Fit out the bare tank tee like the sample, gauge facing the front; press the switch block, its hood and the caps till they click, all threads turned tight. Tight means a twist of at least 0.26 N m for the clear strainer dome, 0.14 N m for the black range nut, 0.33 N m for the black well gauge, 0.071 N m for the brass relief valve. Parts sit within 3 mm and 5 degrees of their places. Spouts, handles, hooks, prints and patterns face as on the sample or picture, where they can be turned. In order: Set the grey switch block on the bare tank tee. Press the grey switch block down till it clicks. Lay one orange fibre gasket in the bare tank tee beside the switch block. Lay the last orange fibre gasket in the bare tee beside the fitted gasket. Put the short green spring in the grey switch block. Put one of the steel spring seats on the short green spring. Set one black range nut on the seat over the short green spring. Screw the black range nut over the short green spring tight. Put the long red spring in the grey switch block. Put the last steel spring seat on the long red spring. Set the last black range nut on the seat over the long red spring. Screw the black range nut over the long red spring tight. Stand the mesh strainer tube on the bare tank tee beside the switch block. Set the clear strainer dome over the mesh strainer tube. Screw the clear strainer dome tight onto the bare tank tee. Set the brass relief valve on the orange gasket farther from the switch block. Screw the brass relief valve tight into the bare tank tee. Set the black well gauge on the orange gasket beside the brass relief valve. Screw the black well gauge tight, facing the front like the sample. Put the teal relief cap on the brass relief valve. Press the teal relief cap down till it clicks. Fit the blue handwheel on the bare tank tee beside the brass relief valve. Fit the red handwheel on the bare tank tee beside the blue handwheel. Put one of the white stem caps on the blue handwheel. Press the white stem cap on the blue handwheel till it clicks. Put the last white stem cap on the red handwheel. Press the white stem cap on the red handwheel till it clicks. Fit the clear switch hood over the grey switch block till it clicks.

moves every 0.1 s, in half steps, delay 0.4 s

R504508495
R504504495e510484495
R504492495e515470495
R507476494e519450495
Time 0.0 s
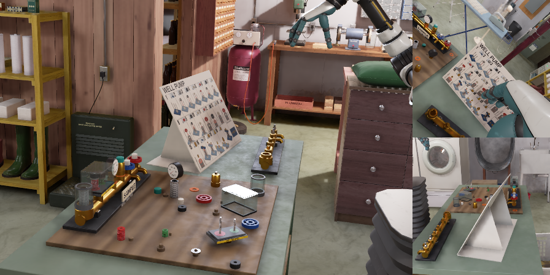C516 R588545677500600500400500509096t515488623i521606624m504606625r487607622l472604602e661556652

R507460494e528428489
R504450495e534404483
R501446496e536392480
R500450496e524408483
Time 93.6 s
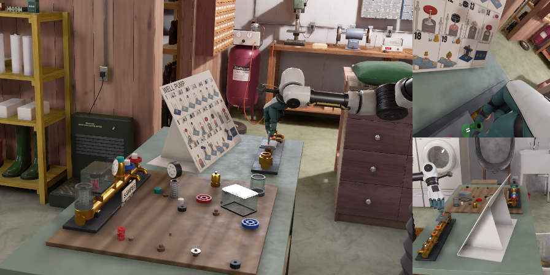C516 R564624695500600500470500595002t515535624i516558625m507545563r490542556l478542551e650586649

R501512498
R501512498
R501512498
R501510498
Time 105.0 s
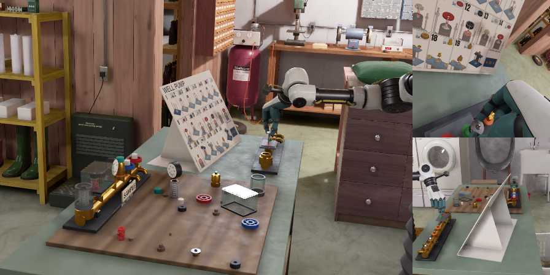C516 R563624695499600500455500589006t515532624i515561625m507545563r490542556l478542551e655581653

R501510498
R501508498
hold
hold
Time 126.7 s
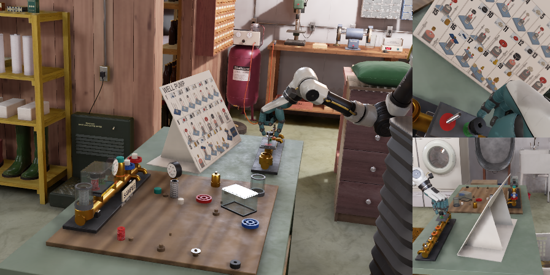C516 R564625695501600501404500529016t515525624i516568626m506543573r490540565l479539559e661608686

R496500499497406501500
R497500501498404499500
R498500499500402500500
R499500497499398502500
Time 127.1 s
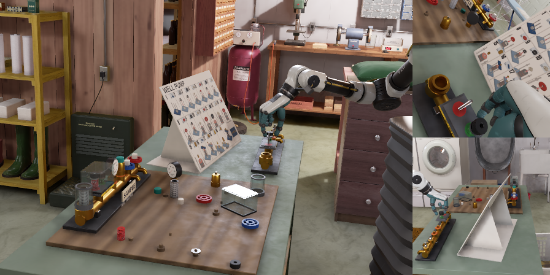C516 R564625694501600501408501461016t515525624i516568626m506543574r490540566l479539559e665590707

R499500497500396500500
R500500496500408500500
R500498494500444500500i499501500
R503500497
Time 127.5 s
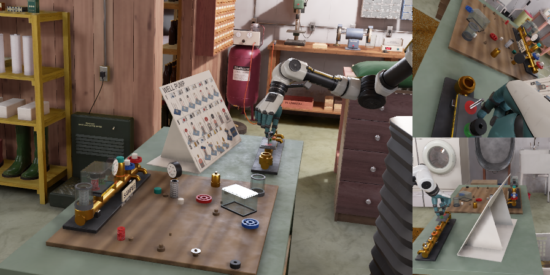C516 R564625694500600501445501416016t515525624i516568626m506543574r490540566l479539559e652589705

hold
hold
hold
hold
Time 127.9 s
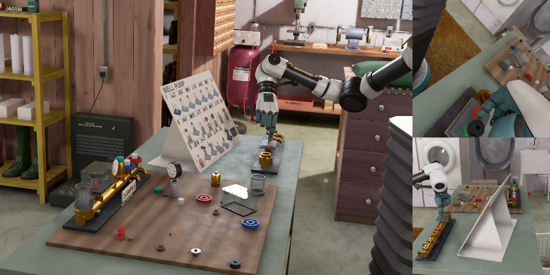C516 R563625694499600499502499400016t515525624i515568626m506543574r490540566l479539559e634590695

R499502497
hold
hold
hold
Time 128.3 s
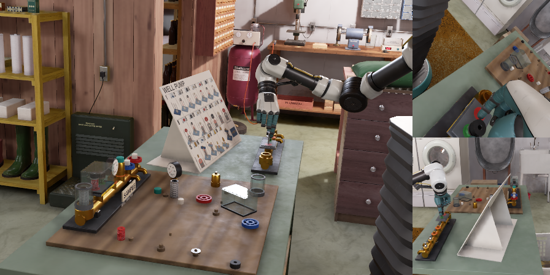C516 R564625694499600500502500400016t515525624i515568626m506543574r490540566l479539559e634590695

R502498501t500505500i500494500
hold
R502498501t500505500i501493500
R503500499501508498500t500504500i501493500
R503500499501544498500t500501500i500497499
R503502499500584500500t502514496i503483494m500500499r500500498l500500499
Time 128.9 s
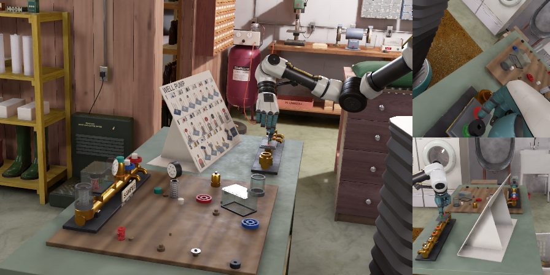C516 R563625694499600500502500400014t515526624i515568626m506543574r490540566l479539559e634590694

R504502501499604502500t504529488i506470486m500500497r500500497l500500497
R503500499499606502500t505538481i508462478l501500497
R501500498499600502500t505536482m500500497r500500497
R501500496500596500500t505536482i508460477m500500497r500500497l501501498
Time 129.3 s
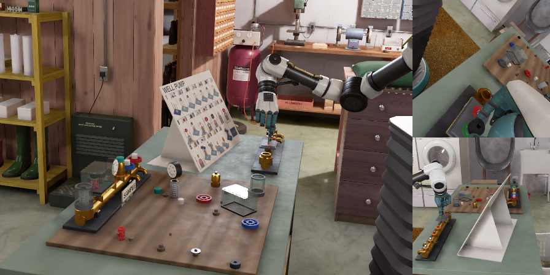C516 R563624694500600500491500400008t515529625i515562626m506543574r490540566l479539559e637590697

R501500496500594500500i508461478m500500497l501501498
R501500496502592501500m500500497r500500497l500500498
R501500496501594503500m500500497l500500498
R501500496501600503500m500500497r500500497l500500498
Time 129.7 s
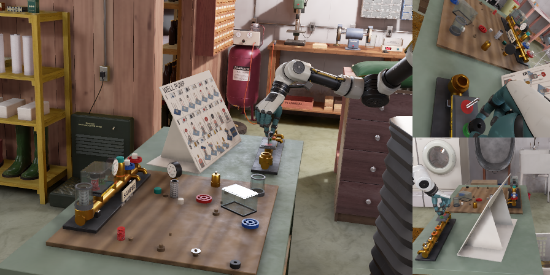C516 R563625695500600500428500431005t515532624i515561626m507544571r490540563l479539556e658587708

R499500497502608501500
R499500497502612501500t507536482m500500497r499501498l500501498
R501500498501612498500
R501500498501612498500
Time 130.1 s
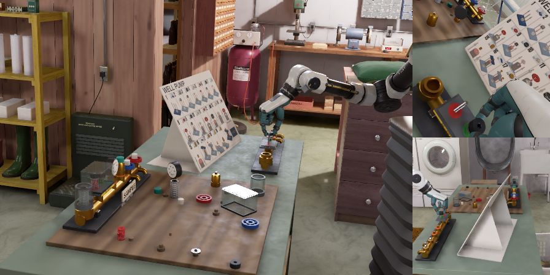C516 R563625695501600500401501488005t514533624i516562626m507544567r491540560l479540554e666594704

R501500498501612498500m500501499r500501499l500501499
R500500496503612499500
R500500496503602499500
R499500497503564499500r500502499
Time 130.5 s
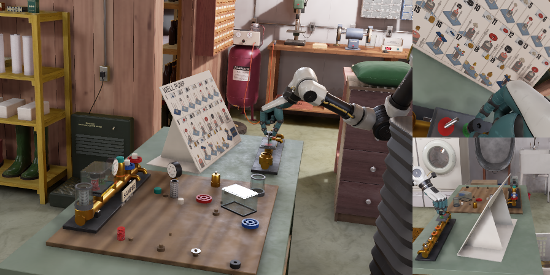C516 R564625695500600499419500559005t515532624i516561626m507544564r490541557l479541552e657611678

hold
R501500498500506500500
hold
hold
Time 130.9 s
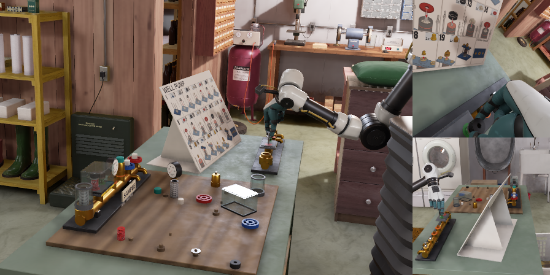C516 R564625695500600499474501596005t515532624i516561626m507545563r490542556l478542551e640612659

Rt506535483i507463479
R501498498t503518494i503481493
R500498500500498500500t500499500i500501500
R500498500499492502500t500498500i500502500
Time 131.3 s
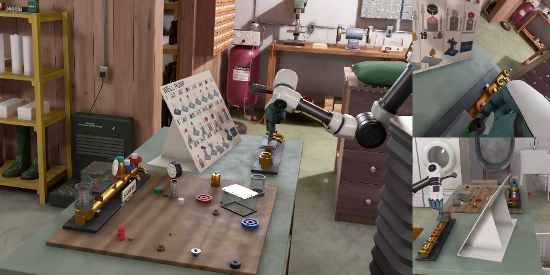C516 R564625695500600500493500600006t515532624i516561626m507545563r490543556l478542551e637611657

R501500498499478502500t500496500i500504500
R503500499500446500500t500495500i499507500m500500502r500498502l500499502
R504502500500414500500t500495500i499505500m500499507r500499504l500499503
R504502500500398500500t500497500m500498508r500498507l501498506
R503502499500392500500t501500500m500499507l500499504
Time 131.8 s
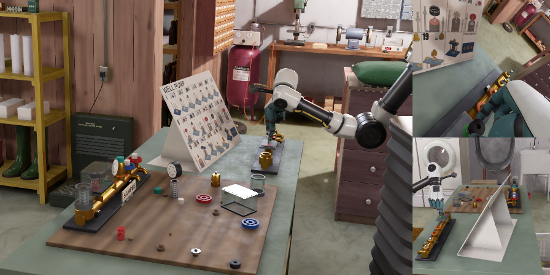C516 R563624695500600499489500599010t514529624i516563626m507545563r490543556l478542551e638611658

R501500498500390500500m499500505r500500504
R500500496499392502500m499500502r500500502l500500502
R500502494499392502500m500501502r500500502
R502502494498394499500
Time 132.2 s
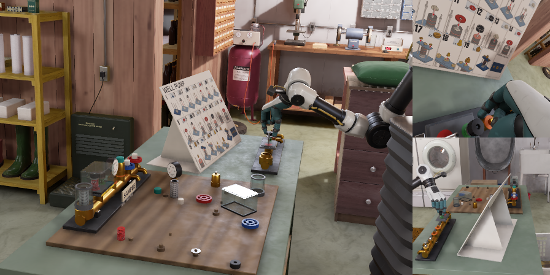C516 R563624695500600500436501577016t514525624i515569626m507543570r490541561l478540555e649613668

R501500496498400499500r500500502l501500502
R499500497497406501500r500499501
R499500497497408501500r500499501
R498500499498410499500
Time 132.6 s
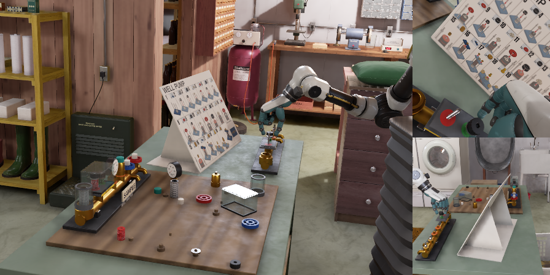C516 R564624695500600501401500512016t515525624i515569626m506543573r490541564l478540558e664603694

R498500499498408499500
R498502499498404499500
R499502497500398500500
R499500497500394500500
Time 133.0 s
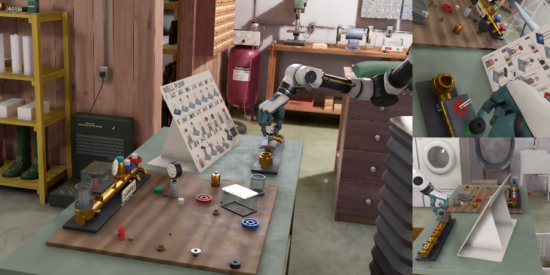C516 R564624695501600501415501448016t515525624i515569626m507544574r490540566l479540559e663588709

R500500496500402500500
R501500496500438500500
R501500496500474500500
hold
